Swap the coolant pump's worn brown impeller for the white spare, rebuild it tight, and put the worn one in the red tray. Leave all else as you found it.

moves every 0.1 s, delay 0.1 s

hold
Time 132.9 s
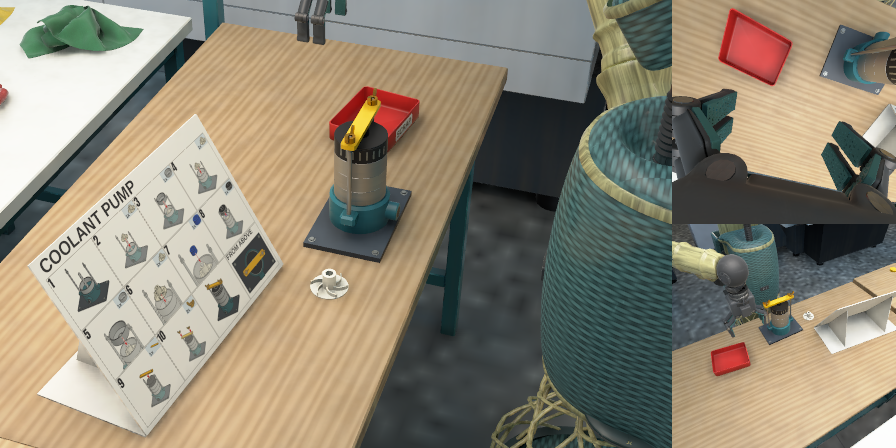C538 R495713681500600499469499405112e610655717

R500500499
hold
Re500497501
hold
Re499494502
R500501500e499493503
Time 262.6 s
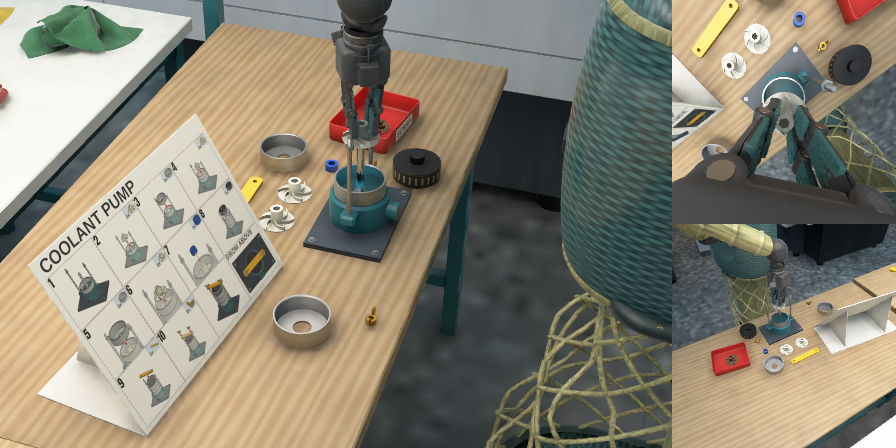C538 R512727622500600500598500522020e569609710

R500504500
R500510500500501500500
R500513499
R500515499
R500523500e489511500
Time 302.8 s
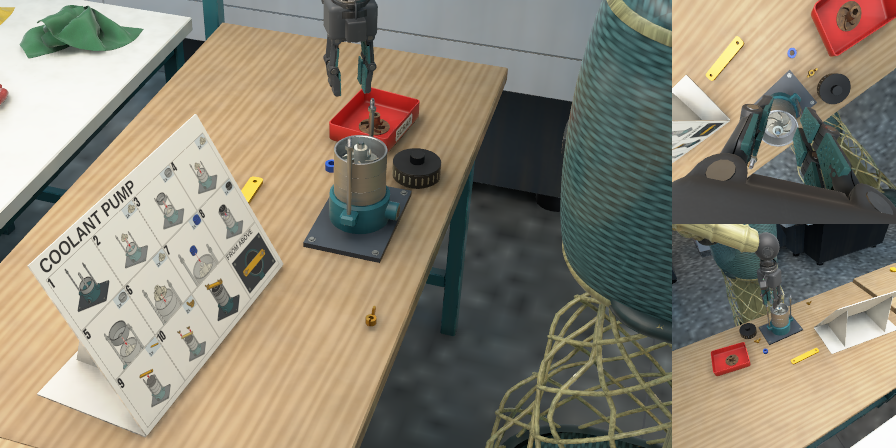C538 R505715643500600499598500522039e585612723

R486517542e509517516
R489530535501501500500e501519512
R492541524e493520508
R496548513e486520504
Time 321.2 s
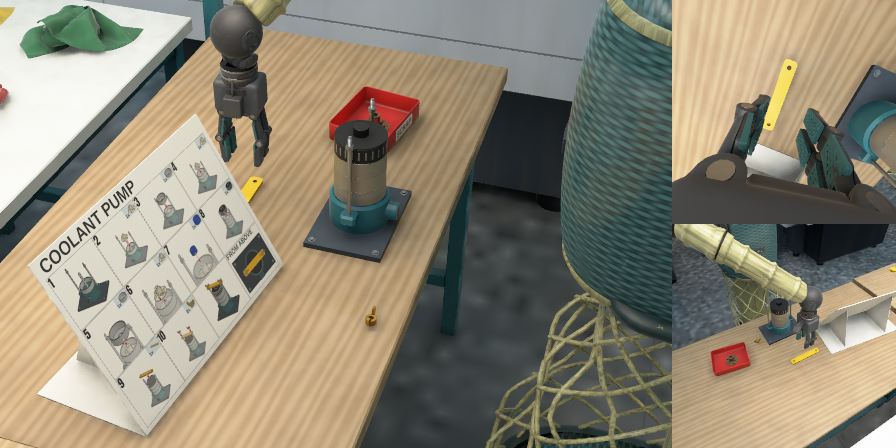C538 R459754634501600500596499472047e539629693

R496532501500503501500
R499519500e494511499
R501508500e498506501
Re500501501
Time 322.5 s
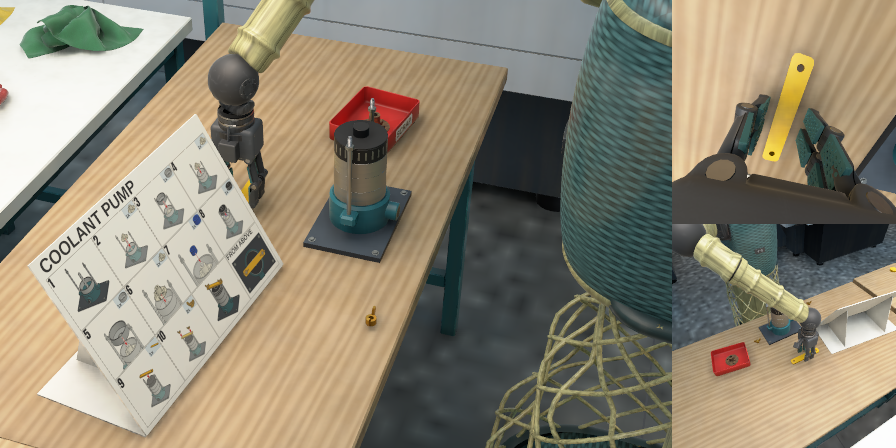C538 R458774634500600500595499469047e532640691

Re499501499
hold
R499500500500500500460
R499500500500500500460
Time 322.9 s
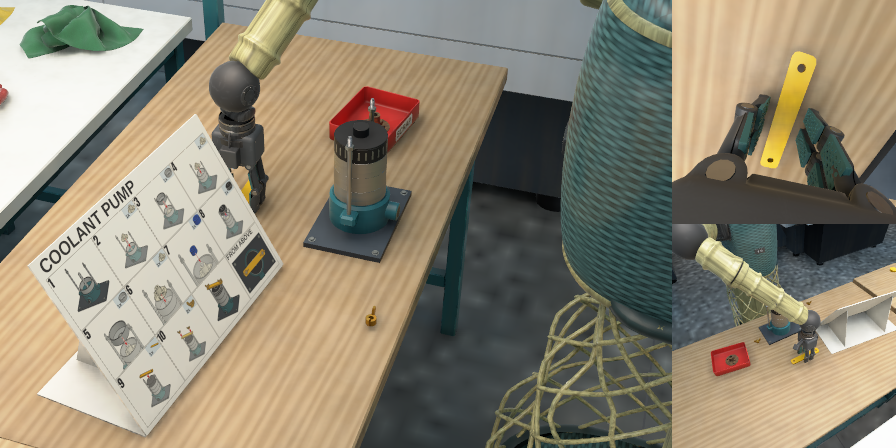C538 R458775634500600500595500469047e532641691

R500500500500500500460
R501499499500500500474
hold
R500499500
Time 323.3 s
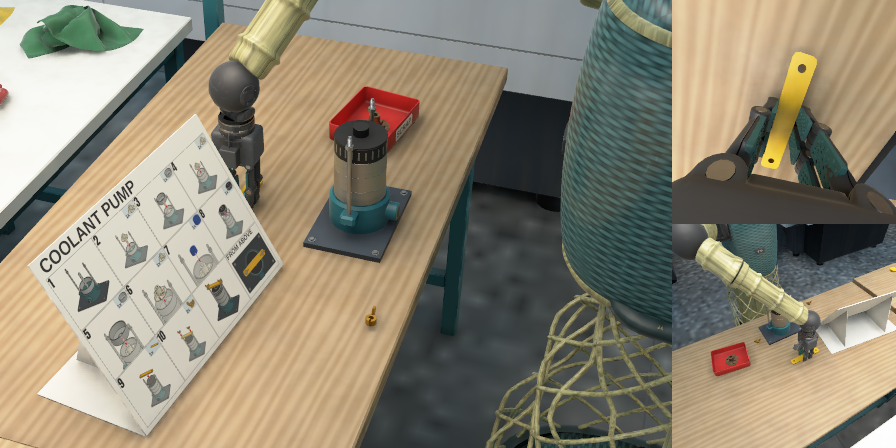C538 R458775634500600500595500469025e532641691

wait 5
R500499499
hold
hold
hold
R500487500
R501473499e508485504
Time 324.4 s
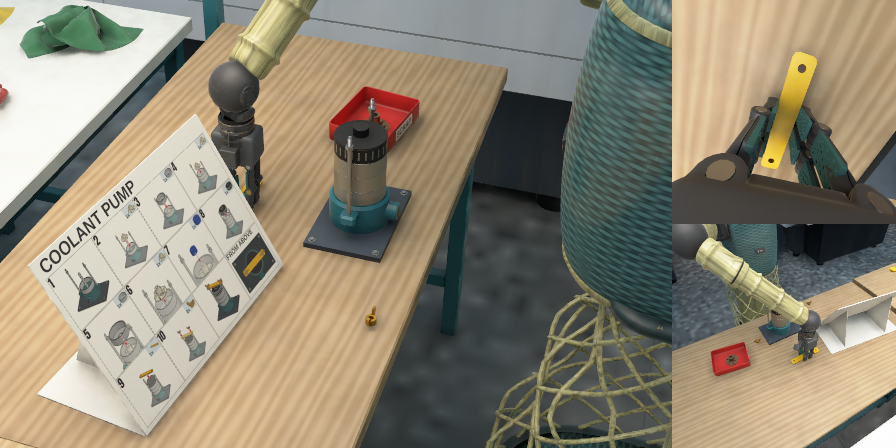C538 R458775634500600500595499469025e532640691

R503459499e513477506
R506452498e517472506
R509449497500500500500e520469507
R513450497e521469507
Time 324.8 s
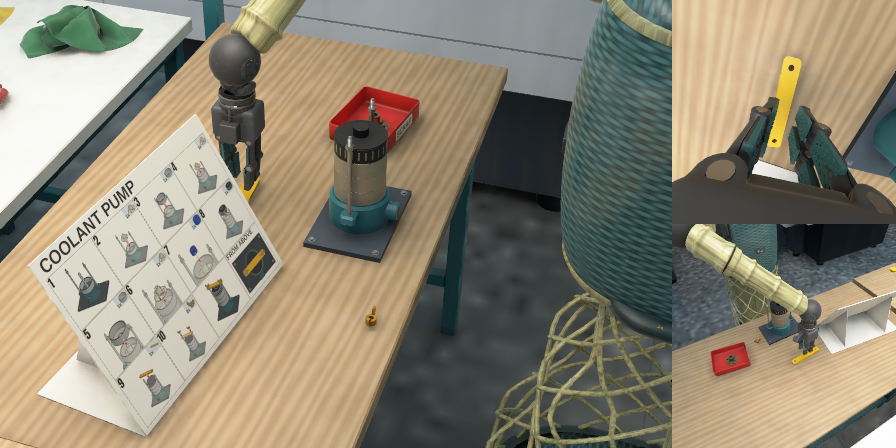C538 R459756634499600500595500469008e540628694

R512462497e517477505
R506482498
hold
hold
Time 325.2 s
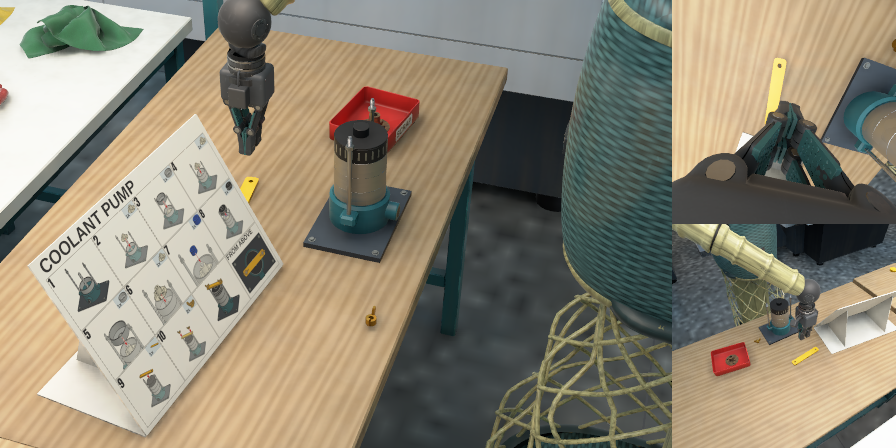C538 R463743633499600500595501469000e544621695

R497511500500498500540
R493522501500496500540
R488535502500494499540
R486541502500493499526e481531496
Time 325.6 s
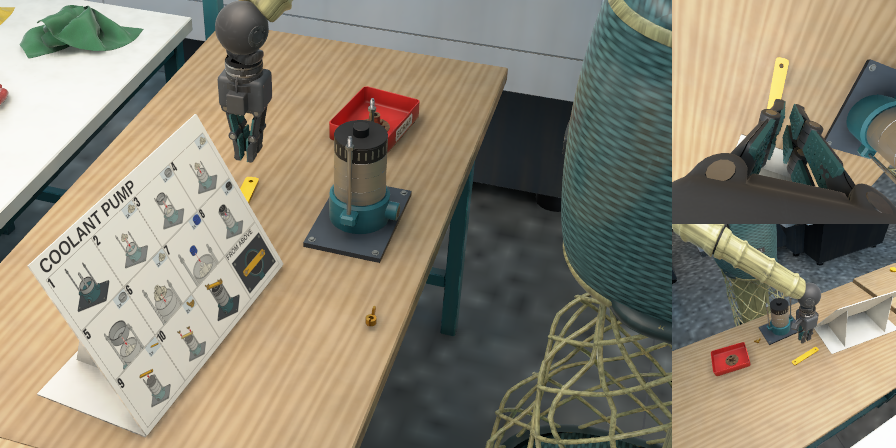C538 R461750633500600500596500473035e540627693

R490536501500495500500e485528498
R496524500
R499511500
hold
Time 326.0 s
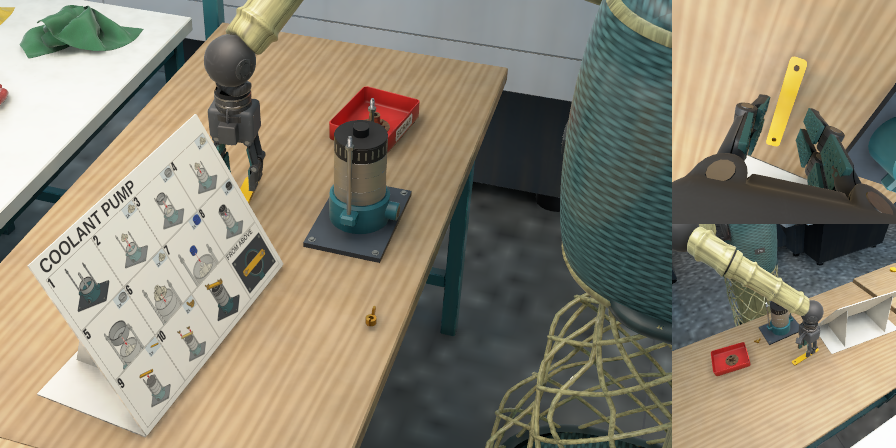C538 R458764634501600500598499479047e535636693

hold
hold
R501510500500499501500
R501520499
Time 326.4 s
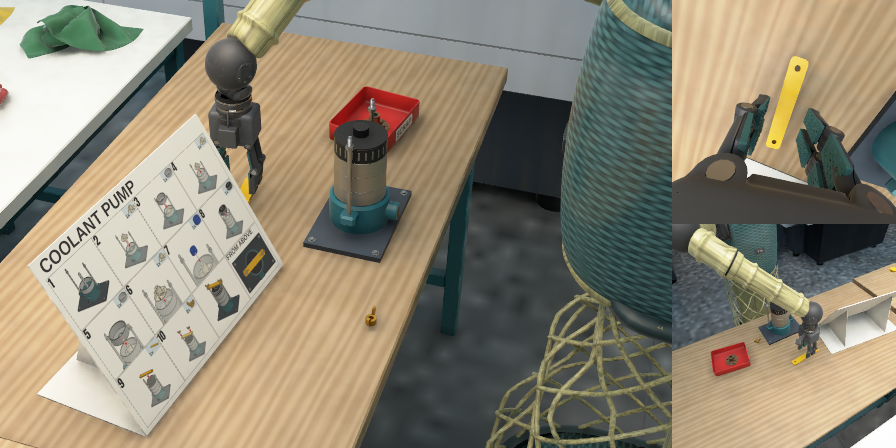C538 R457766634500600500598500479047e535636692

R501523499
R500520500e494512498
R500514500e496509499
R500508500e498504499
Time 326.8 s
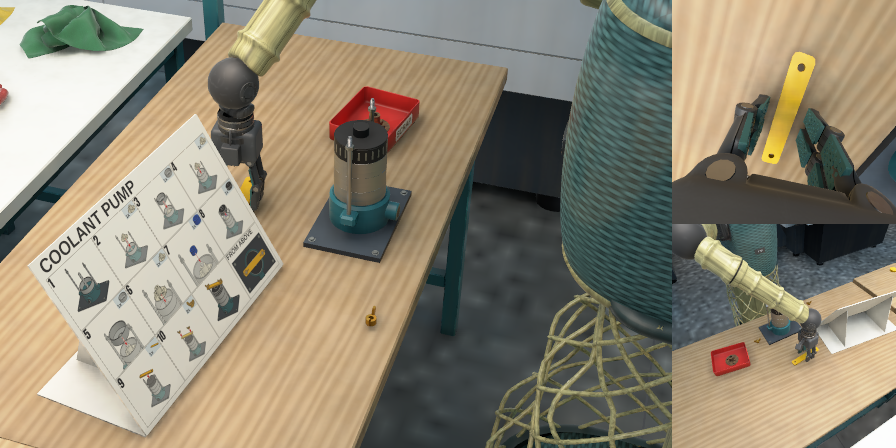C538 R458775634500600500598500480047e532641691

Re499502500
hold
hold
R500500500501500500460
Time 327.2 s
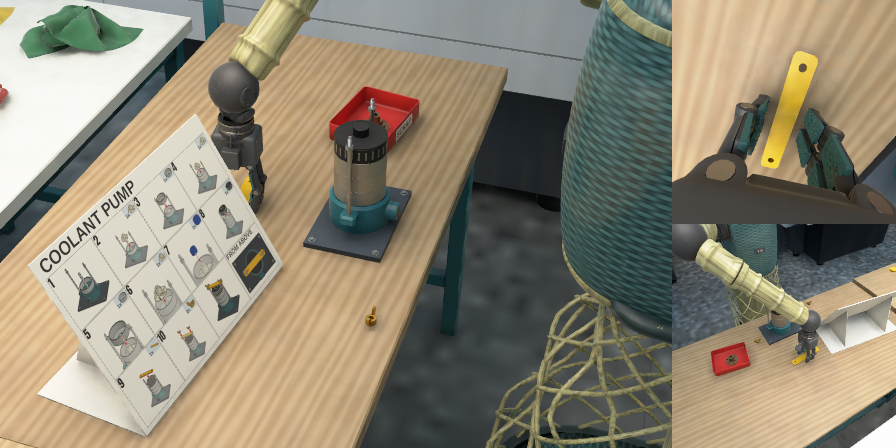C538 R458775634500600500598500479047e532642691

R500500500501500500460
R500499499500500500460
R500500500500500500466
hold
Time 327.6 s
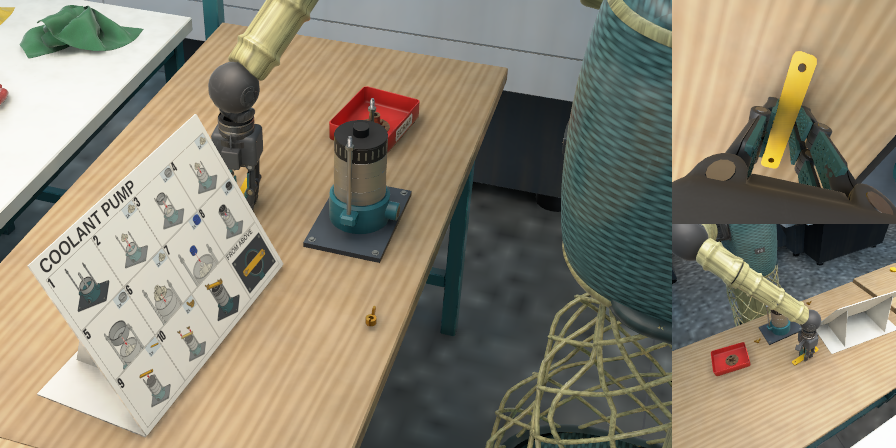C538 R458775634500600500598500480026e532641691

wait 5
R500502500
hold
hold
R500496500
R500488500
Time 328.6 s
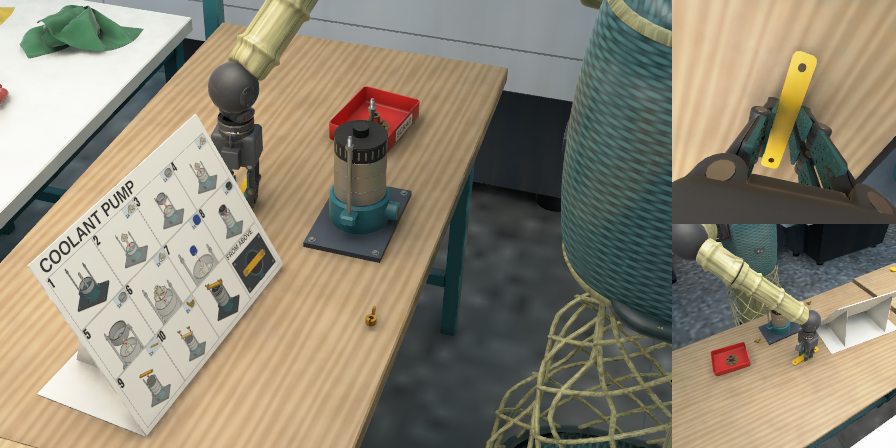C538 R458775634500600500598500480025e532641691

R500477499e508488505
R502468499
R504460499
R507455498500501500500e517473506
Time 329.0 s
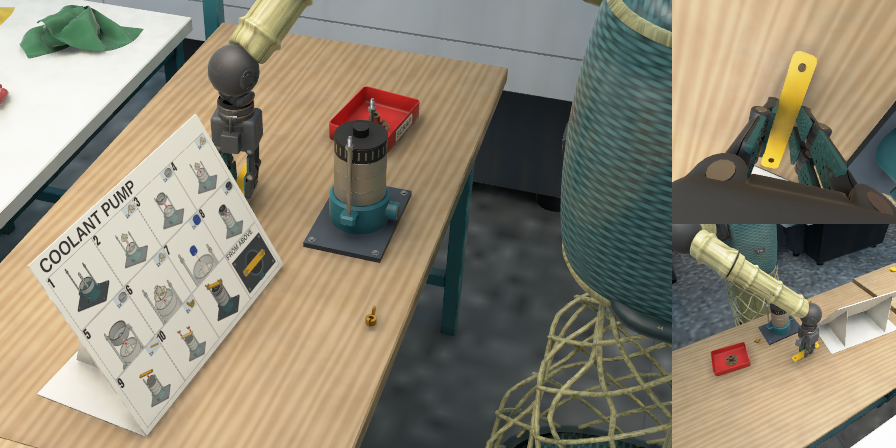C538 R458762634499600500598501480025e536633692

R511452497500502500500e520472508
R514451496
R515450497500502499500
R517450496500502499500e523472506
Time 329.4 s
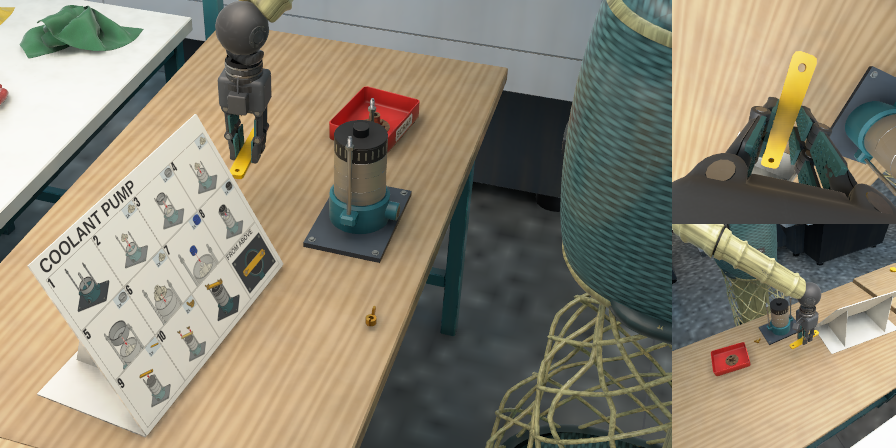C538 R464741632499600500597501477025e545620695

R519451495500502499500
R522454495499502499500
R528459493500502500500e527474507
R536466491500502500500
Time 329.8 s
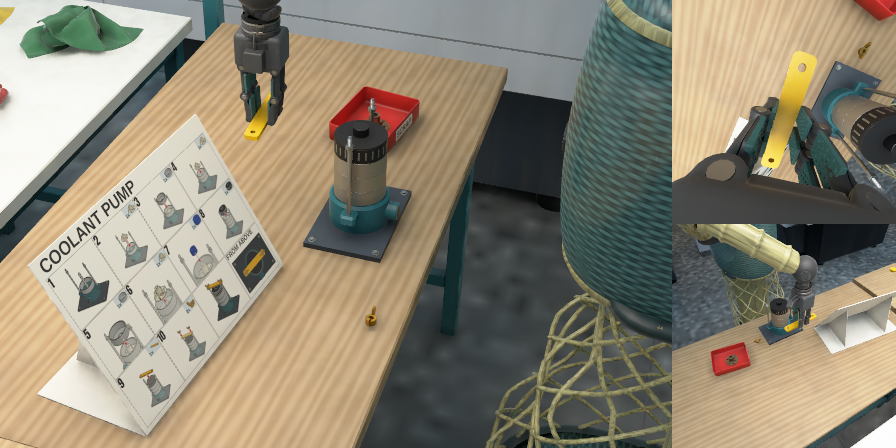C538 R474722630499600500597501474025e557608698

R544477490500502499500
R548487490500502499500e526482506
R550494489500502499500e525485507
R549498489499502499500e522486505
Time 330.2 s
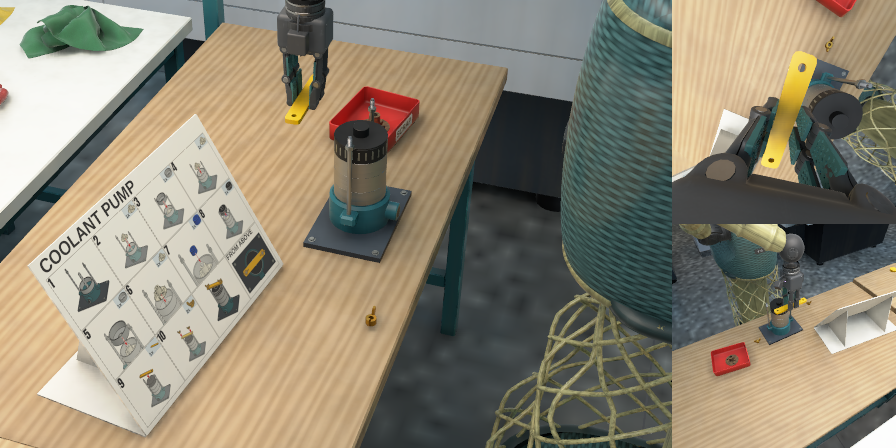C538 R494715626499600501596501471025e569599701

R546500489500502499500e520487504
R541502490500502499500
R528507494
R513511497
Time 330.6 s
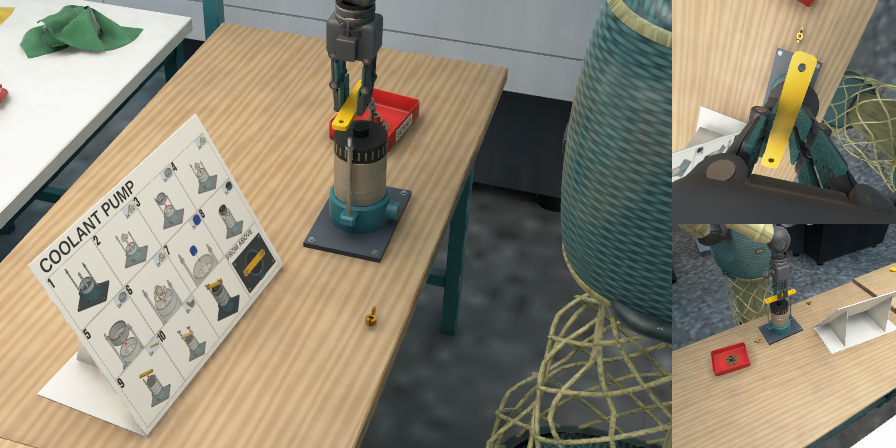C538 R511716622499600500595501469025e575595701

R504509499
R501503499
hold
hold
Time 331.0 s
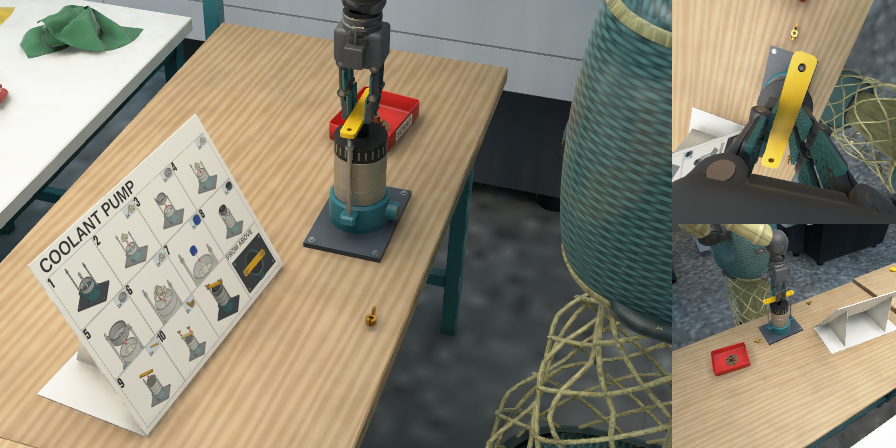C538 R512719622500600500595500469025e574595701

hold
hold
R500503500
R500507500
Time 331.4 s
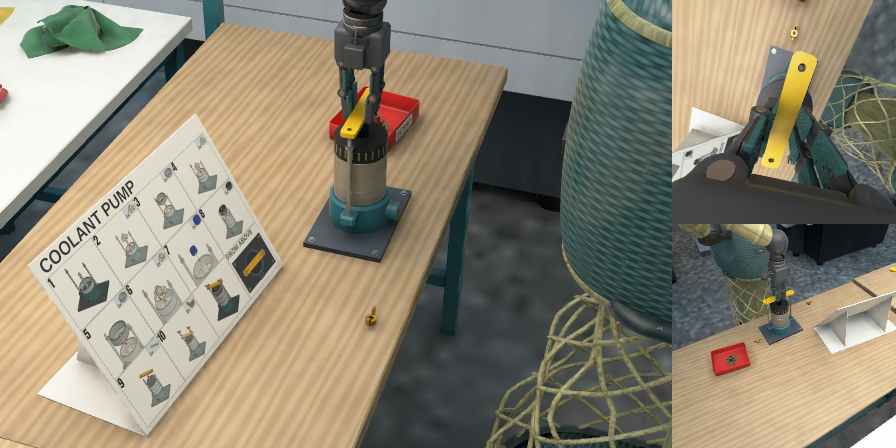C538 R512720622500600500595500469025e574595701

R500509499
R500509499
R500510500
R500509500e495506502
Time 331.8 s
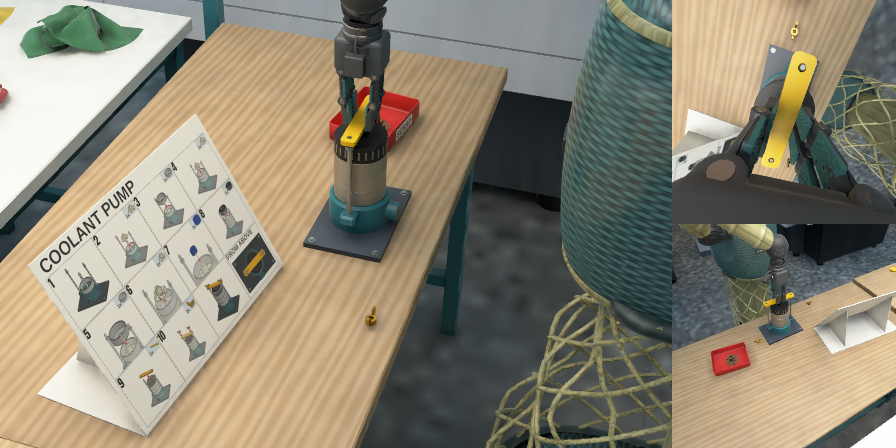C538 R512724622500600500595500469025e571596700

R500506500
hold
hold
R500503500500500500521
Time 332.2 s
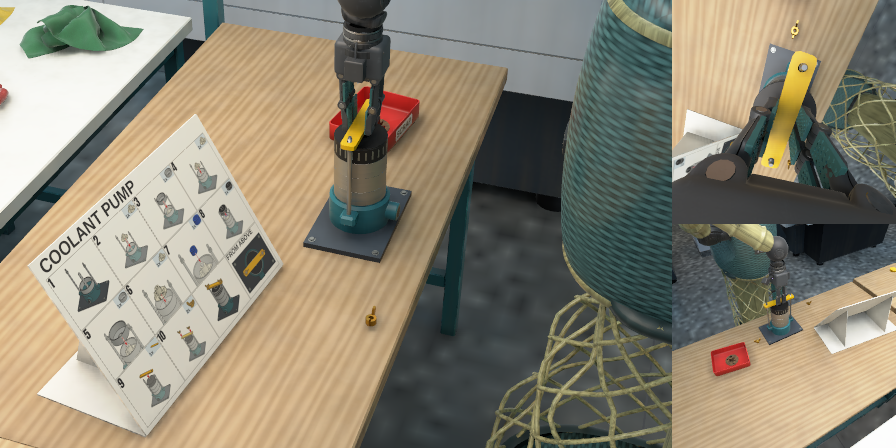C538 R512725622500600500595500469025e571597700

hold
hold
hold
R500493499
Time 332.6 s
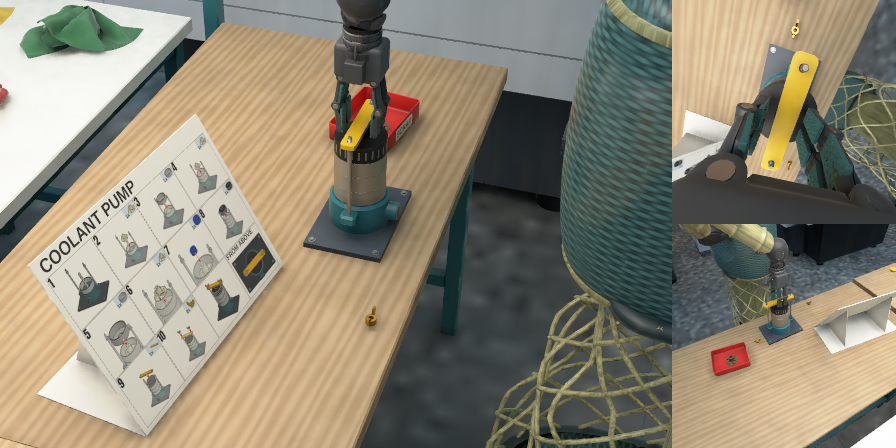C538 R512726622500600500595500469047e570598700

R500481499
R500476492
R502478480
R502486465500500500497e490489479
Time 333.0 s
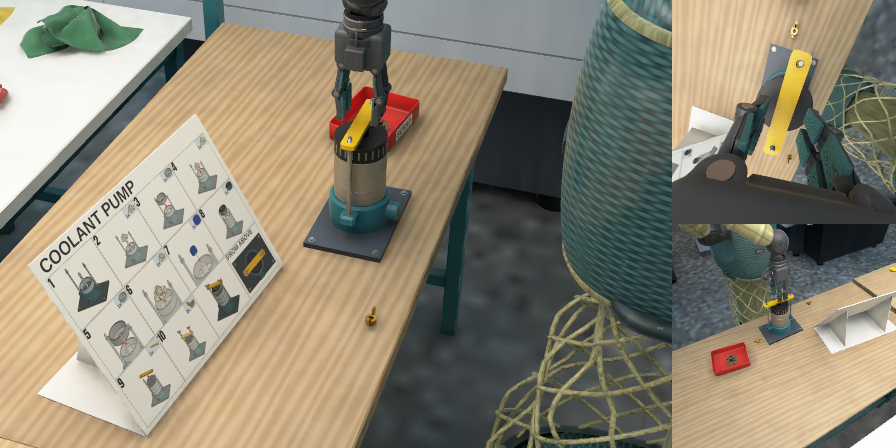C538 R512717618500600500595500469047e573593698

R502494453e479491469
R502499447e473491461
R503501445e473491458
R503505446e473494456
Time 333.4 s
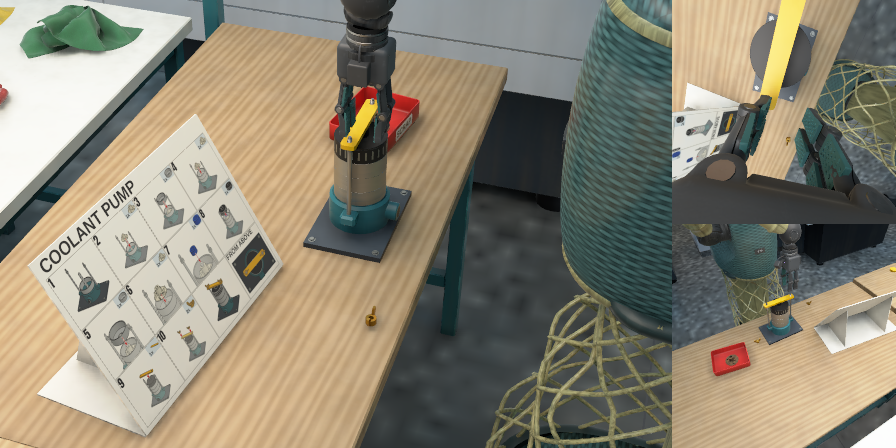C538 R513716597500600501595500469044e563589682

R503512447e472498454
R502521451e471502454
R502530456e469507454
R502538462499500501500e469512455
